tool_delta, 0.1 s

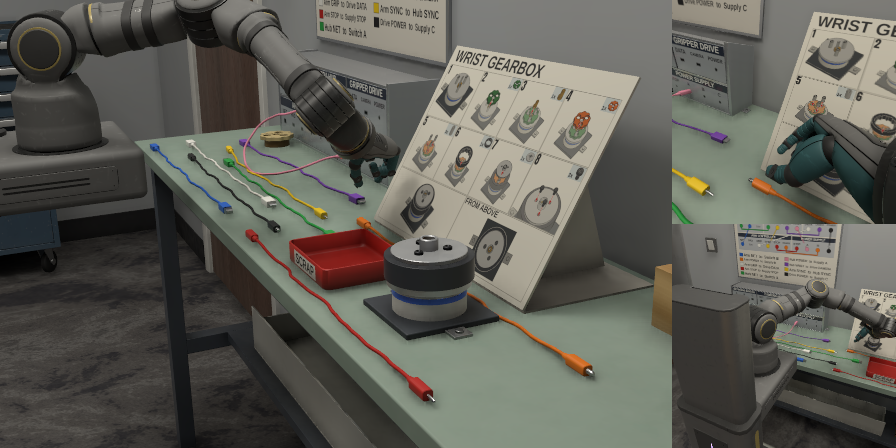R 38 343 1333, -18 82 55, 92 -6 39, 10, tips 12 23 105, 13 56 105, 6 36 62. Base. Camera 1224, -1 30 96, 100 4 0

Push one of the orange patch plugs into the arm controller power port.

R466498504499499500501t500500500i500500500m500500500
